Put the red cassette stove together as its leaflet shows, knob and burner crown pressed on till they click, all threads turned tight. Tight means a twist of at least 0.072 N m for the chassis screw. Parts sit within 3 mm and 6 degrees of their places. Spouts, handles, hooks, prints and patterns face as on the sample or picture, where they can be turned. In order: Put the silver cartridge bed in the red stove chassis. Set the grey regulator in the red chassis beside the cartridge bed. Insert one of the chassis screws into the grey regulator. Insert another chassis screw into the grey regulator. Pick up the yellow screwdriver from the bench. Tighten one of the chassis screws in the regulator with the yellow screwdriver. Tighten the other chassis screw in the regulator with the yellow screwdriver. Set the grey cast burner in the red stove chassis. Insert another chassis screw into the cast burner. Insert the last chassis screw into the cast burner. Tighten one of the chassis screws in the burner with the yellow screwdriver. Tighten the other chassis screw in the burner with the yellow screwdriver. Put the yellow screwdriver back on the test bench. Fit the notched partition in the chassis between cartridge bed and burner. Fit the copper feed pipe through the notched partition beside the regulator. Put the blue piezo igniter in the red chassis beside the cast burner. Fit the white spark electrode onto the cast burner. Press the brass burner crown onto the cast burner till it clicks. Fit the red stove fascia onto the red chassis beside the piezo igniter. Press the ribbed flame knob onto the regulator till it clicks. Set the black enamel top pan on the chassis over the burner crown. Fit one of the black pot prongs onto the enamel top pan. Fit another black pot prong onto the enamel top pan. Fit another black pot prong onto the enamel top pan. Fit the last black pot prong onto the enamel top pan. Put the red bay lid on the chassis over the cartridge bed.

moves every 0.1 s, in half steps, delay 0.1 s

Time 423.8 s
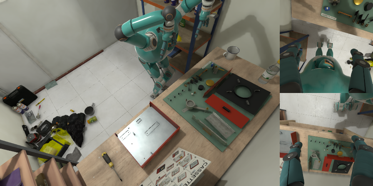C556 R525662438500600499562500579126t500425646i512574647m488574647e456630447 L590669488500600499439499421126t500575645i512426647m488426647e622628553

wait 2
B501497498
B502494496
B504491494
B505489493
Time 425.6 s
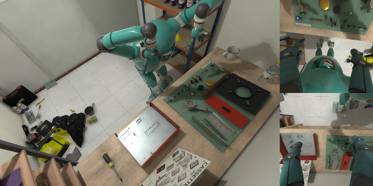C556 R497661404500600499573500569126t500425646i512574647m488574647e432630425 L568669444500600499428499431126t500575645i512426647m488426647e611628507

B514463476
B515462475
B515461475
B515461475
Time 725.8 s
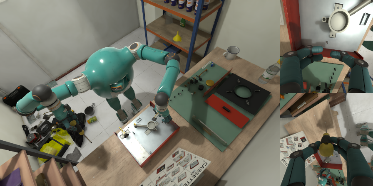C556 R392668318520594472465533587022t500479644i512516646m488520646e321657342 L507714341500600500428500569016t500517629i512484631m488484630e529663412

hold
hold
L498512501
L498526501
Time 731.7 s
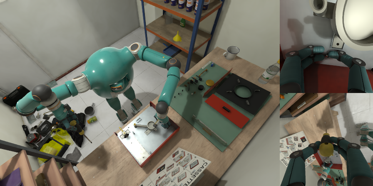C556 R392668318520594472465533587022t500479644i512516646m488520646e321657342 L507739341499600499427500568007t500512629i512489630m488489630e532675412

Lt500497500i500505500m500505500
Lt500501500i500505500m500499500
Lt500500499i500500499m500501500
hold
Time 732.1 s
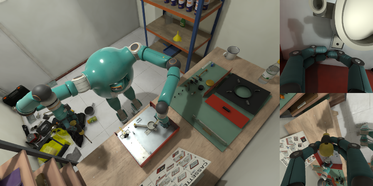C556 R392668318520594472465533587022t500479644i512516646m488520646e321657342 L507739341499600499427500568001t500511629i512494630m488492630e532675412

Lt500498500i500499500
hold
Lt500499500
hold
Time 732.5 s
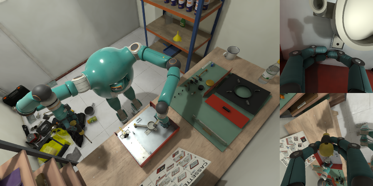C556 R392668318520594472465533587022t500479644i512516646m488520646e321657342 L507739341499600499427500568001t500511629i512493630m488492630e532675412

hold
hold
hold
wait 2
L500498500
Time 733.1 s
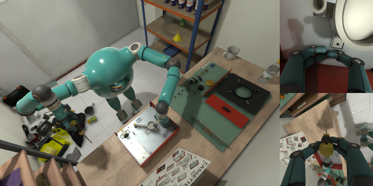C556 R392668318520594472465533587022t500479644i512516646m488520646e321657342 L507739341500600499427500568001t500511629i512493630m488492630e532675412

L500496500
L500494500
L500490500m500502499
L500488500
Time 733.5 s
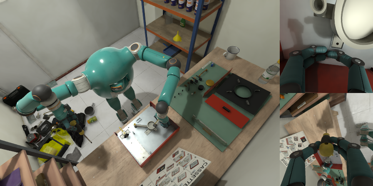C556 R392668318520594472465533587022t500479644i512516646m488520646e321657342 L507738341499600499427500568001t500511629i512493630m488492631e532674412

L500486500
L500482500
L500482500
L500484500
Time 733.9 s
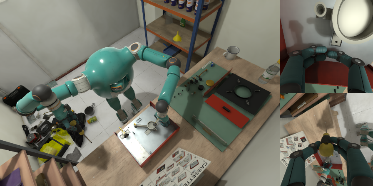C556 R392668318520594472465533587022t500479644i512516646m488520646e321657342 L507734341499600499427500568001t500511629i512493630m488492631e532672412

L500484500
L500488500
L500494500
hold
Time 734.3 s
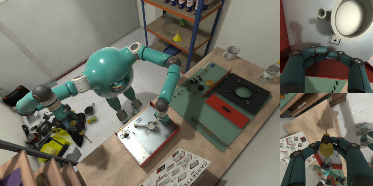C556 R392668318520594472465533587022t500479644i512516646m488520646e321657342 L507732341499600499427500568001t500511629i512493630m488492631e532671413

hold
hold
R510500511502498499500
R521502525504498499500
R540504546510496499500 L500500500
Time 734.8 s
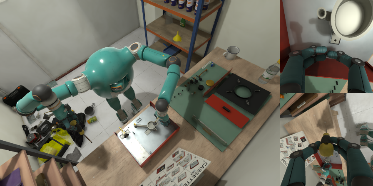C556 R393668319521594473464533587022t500479645i512516646m488520646e322656342 L507731341499600499427500568001t500511629i512493630m488492631e532671412

R556506564514492498500
R566508573514492498500
R568508579516492497500
R568508581518490496500
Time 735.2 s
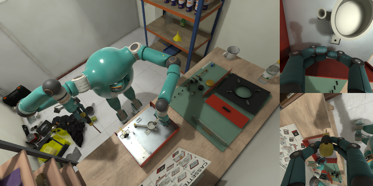C556 R404670331523596482461526588022t500479645i512516646m488520646e328652338 L507731341499600499427500568001t500511629i512493630m488492631e532671412

R570508580518490496500e553466481
R570508580518490496500
R570508580516490497500
R570508580518490496500
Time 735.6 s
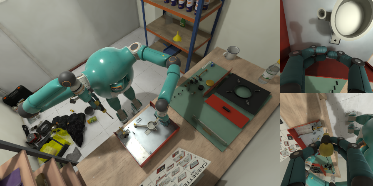C556 R421671352525597497454514588022t500479645i512516646m488520646e344644332 L507731341499600499427500568001t500511629i512493630m488492631e532671412

R570508580518492496500
R570512580518492496500e573470491
R572516578518490496500e573474493
R572524571515490495500e575484492
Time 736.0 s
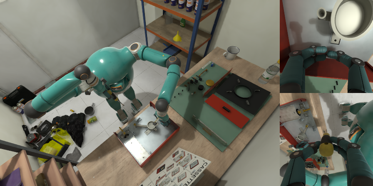C556 R437674370527596511448504586022t500479645i512516646m488520646e361637329 L507731341499600499427500568001t500511629i512493630m488492631e531671412

R573536563515492495500e579494491
R574544560516492497500e581500490
R575548557516492497500e586506493
R575550556515492495500e585512496
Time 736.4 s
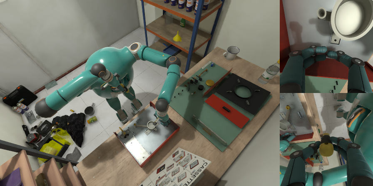C556 R453682384527593524443496582022t500479645i512516646m488520646e380637328 L507731341499600499427500568001t500511629i512493630m488492631e532671412

R575550556515492495500e586516499
R575552556515492495500e590522504
R575552556515492495500e588528507
R575550556515492495500
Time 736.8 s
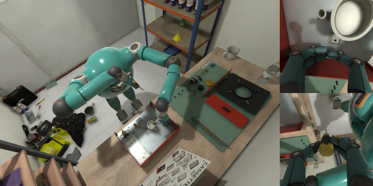C556 R469693397527589536438488578022t500479645i512516646m488520646e400641329 L507732341499600499427500568001t500511629i512493630m488492631e532671412

R575550556515492495500
R568556547513492496500
R559564538510494497500
R542572520508498498500
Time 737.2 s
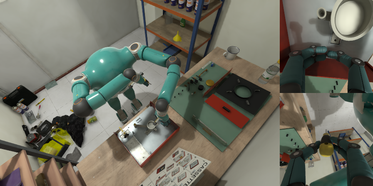C556 R485705409526585546433482572022t500479645i512516646m488519646e417650332 L507731341499600499427500568001t500511629i512493630m488492631e532671412

R527576504
R513560496501500497500
R505540496
R501520497
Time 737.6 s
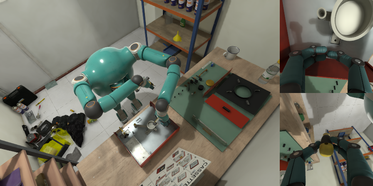C556 R490719410527583548433480571022t500479645i512516646m488519646e422658332 L507731341499600499427500568001t500511629i512493630m488492631e532671412

hold
hold
hold
hold
Le499506498
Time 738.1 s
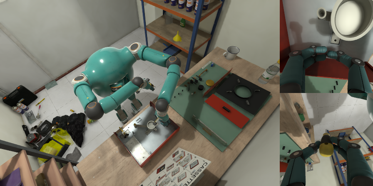C556 R490721410527583548433481571022t500479645i512516646m488519646e422658332 L507731341499600499427500568001t500511629i512493630m488492631e532671412

Le503530497
Le506544498
Le503548495
L499496498e498544494
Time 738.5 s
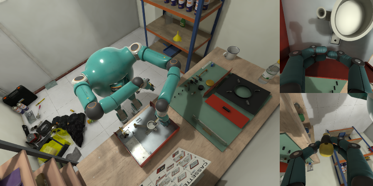C556 R490721410527583548433481571022t500479645i512516646m488519646e422658332 L507732341499600499427500568001t500511629i512493630m488492631e532677412

Le496548493
Le494548494
Le491546492
L500494500
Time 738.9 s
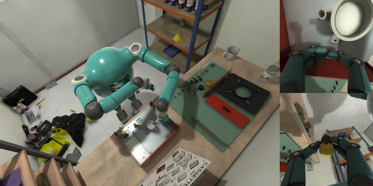C556 R490720410527583548433481571022t500479645i512516646m488519646e422658332 L507731341499600499427500568001t500511629i512493630m488492631e532687411

L500488500
L500468500e499474496
L500456500e499462498
L501448504
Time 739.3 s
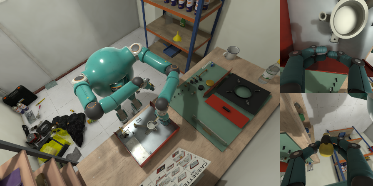C556 R490720410527583548433481571022t500479645i512516646m488519646e422658332 L507725341499600499427500568001t500511629i512493630m488492631e531685410

L502448508496500501500
Ri500468482 L507456515489502504500
L512468525481502506500
L517478534475502508500
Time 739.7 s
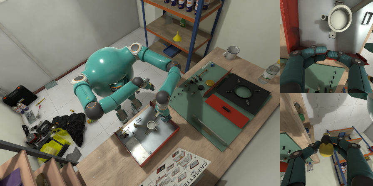C556 R490721410527583548433481571022t500479645i512516646m488520646e422658332 L509716344497600491427504568001t500511629i512493630m488492631e535682416

L519484540471502507500
L518490543471504507500
L518494543471504509500
L517498541470502510500
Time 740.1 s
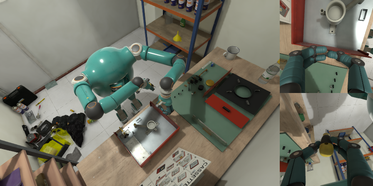C556 R490721410527583548433481571022t500479645i512516646m488520646e422658332 L513713353491595469428515568001t500511629i512493630m488492631e546686434

L519500540469502508500
L520502542471504507500
L518504543469504508500
L517508541469502508500
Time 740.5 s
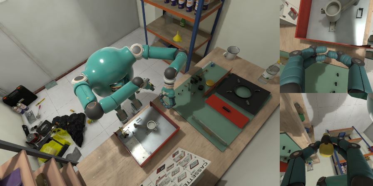C556 R490721410527583548433481571022t500479645i512516646m488520646e422658332 L517713361485584448428527564001t500511629i512493630m488492631e552691456

L519512540470502505500
R501504497 L519516540470504505500
R503508495 L517518541468504506500
R504516492 L517520541468504506500
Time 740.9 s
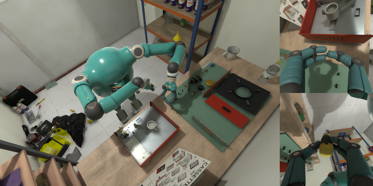C556 R491721409527583548433481571022t500479645i512516646m488520646e422659332 L521716370481569430428539558001t500511629i512493630m488492631e551693481

R506524492 L517522541468504506500
R507530489 L517526539471502507500
R508530487 L516528537471502507500
R508530485 L516530535472502505500
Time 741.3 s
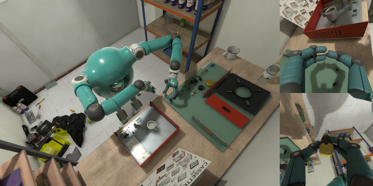C556 R492727407527583548433481571022t500479645i512516646m488520646e422662331 L524720377476553418428547551001t500511629i512493630m488492631e546691497

R508530487 L517532532476502504500
R505526490 L514528525480502502500
R504518492 L509520516488500502500
R503510495 L502512508496500499500
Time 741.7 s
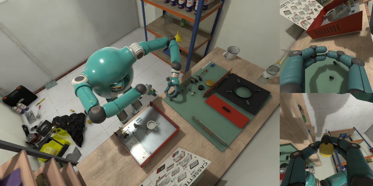C556 R493733404527583548433481571022t500479645i512516646m488520646e423667330 L527725384474537411427554543001t500511629i512493630m488492631e538705511

hold
L500504500500500500500
L500502500
hold
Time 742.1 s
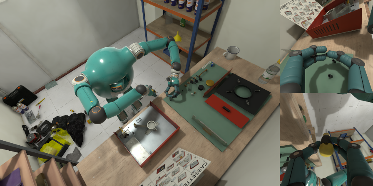C556 R493734404527583548433481571022t500479645i512516646m488520646e423667330 L527726384474537410428554543001t500511629i512493630m488492631e537706511

hold
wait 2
L500506500498500501500
L498514501496500501500
L498520501494500502500
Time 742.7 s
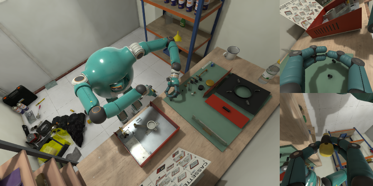C556 R493734404527583548433481571022t500479645i512516646m488520646e423667330 L527727384474536410427554542001t500511629i512493630m488492631e537707511

L498520501494500500500
L498518501
L500514500
L500510500
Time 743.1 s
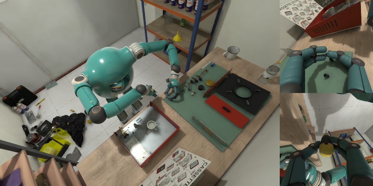C556 R493734404527583548433481571022t500479645i512516646m488520646e423667330 L527731384474533409427555540001t500511629i512493630m488492631e534714512

L500508500
hold
hold
hold
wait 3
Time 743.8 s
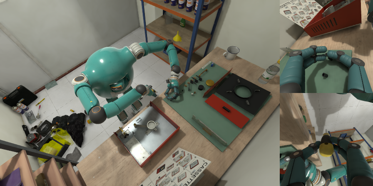C556 R493734404527583548433481571022t500479645i512516646m488520646e423667330 L527732384474533409427555541001t500511629i512493630m488492631e534714512

hold
hold
L501500502
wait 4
L501500502
hold
hold
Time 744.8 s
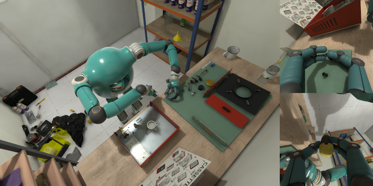C556 R493734404527583548433481571022t500479645i512516646m488520646e423667330 L527732384474533409427555541001t500511629i512493630m488492631e534714512

hold
L500502500
L500504500
L500504500
L500502500
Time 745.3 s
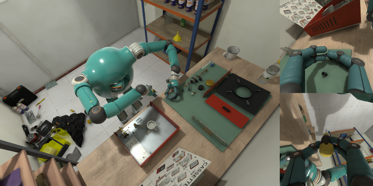C556 R493734404527583548433481571022t500479645i512516646m488520646e423667330 L527733384474533409427555541001t500511629i512493630m488492631e534715512

L500502500
L500504500m500502499
L500504500
L500504500
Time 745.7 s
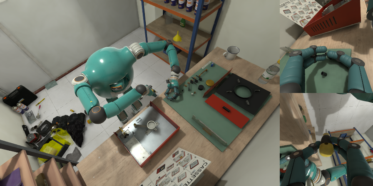C556 R493734404527583548433481571022t500479645i512516646m488520646e423667330 L527734384474533409427555541000t500510629i512493630m488493630e533715512

Lt500499500
hold
hold
L500492500i500501500
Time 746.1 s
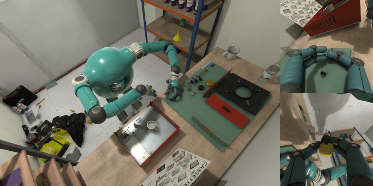C556 R493734404527583548433481571022t500479645i512516646m488520646e423667330 L527734384474533409427555541000t500510629i512493630m488494630e533716512

L500484500502500499500t500501500i500499500m500498500
L499476498510500497500t500505500i500494500m500494500e525442494
L499472496518502492500t500509501i500490501m500489501
L497476497528506489500i500490501m500490501
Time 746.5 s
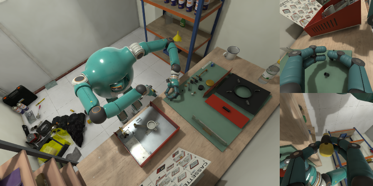C556 R493734404527583548433481571022t500479645i512516646m488520646e423667330 L527729384475540412429554545008t500514629i512489630m488489630e538704510

L496482495534506487500t500505500i500493500
L496488495537506486500
L499492496539506485500
L499496496541506484500t500501500
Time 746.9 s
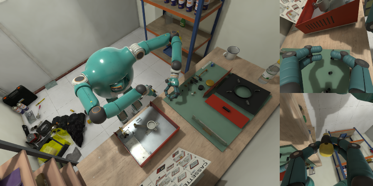C556 R493733404527583548433481571022t500479645i512516646m488520646e423667330 L526727383476562425436548560019t500519629i512482630m488482631e544689503

L498500494539506485500
L498500492539506485500
L496502493539506485500
L496504493541506483500
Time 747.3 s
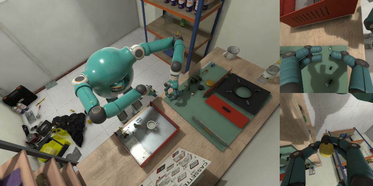C556 R494734404527583548433481571022t500479645i512516646m488520646e423667330 L526728383482586451444532577020t500519629i512482630m488482631e550690484

L496506493541506483500
L496508493539506483500
L496510493539506483500
L496512495537506486500
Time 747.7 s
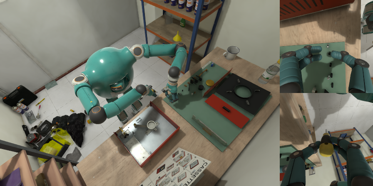C556 R493734404527583548433481571022t500479645i512516646m488520646e423667330 L525730382491597476450517585020t500519629i512482630m488482631e552692468

L498512494534506487500
L499508496524504490500e493492446
L497504499515502493500e494486468
L498502501508502498500
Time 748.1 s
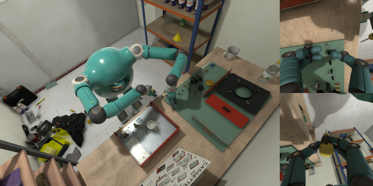C556 R493733404527583548433481571022t500479645i512516646m488520646e423667330 L525732381500600499454501589020t500519629i512482630m488482631e551691450

hold
hold
L500500500
hold
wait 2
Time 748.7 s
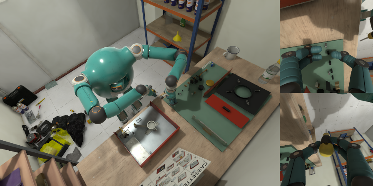C556 R493734404527583548433481571022t500479645i512516646m488520646e423667330 L525732382500600500455500589020t500519629i512482630m488482631e551691450

L498510494500502500500
L495520491
L496526493500502500500
L497526497
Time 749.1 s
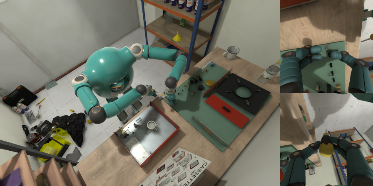C556 R493734404527583548433481571022t500479645i512516646m488520646e423667330 L524736380500600500456500590020t500519629i512482630m488482631e550693449

L498522501500502500500
L500516500
L500512500
L500510500
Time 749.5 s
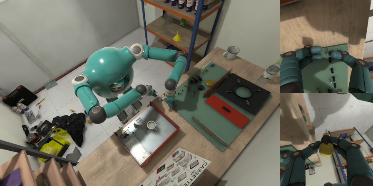C556 R493734404527583548433481571022t500479645i512516646m488520646e423667330 L524739380500600500456500590020t500519629i512482630m488482631e550694449

hold
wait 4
L501498502m500499500
hold
L501500504
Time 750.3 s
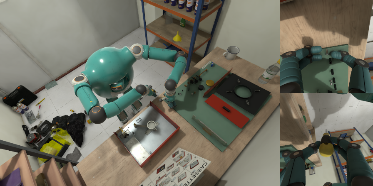C556 R493734404527583548433481571022t500479645i512516646m488520646e423667330 L524740380500600500456500590020t500519629i512482630m488482631e550695449

L501502504
hold
hold
Lm500501500
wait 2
Lt500495500i500505500m500505500
hold
